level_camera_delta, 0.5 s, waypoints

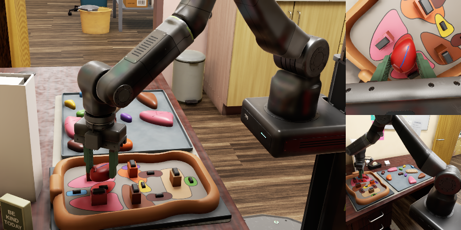R -141 576 915, 0 100 -1, 95 0 -32, 49. Camera 1401, 2 42 91, 100 -5 0

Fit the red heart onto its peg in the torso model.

R500531500500500500490
